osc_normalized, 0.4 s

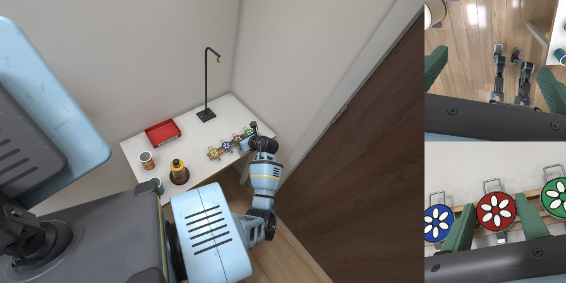R 504 -561 25, 74 20 -64, 26 -97 0, 49. L 493 252 490, 0 0 -100, 0 -100 0, 110. Base. Camera 8 -223 808, 54 -21 -81, -33 -94 2

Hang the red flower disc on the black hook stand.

[0.005, 0.012, 0.170, 0.023, -0.084, 0.001, 0.23, 0.000, 0.000, 0.000, 0.000, 0.000, 0.000, -1.00, 0.000, 0.000, 0.000]
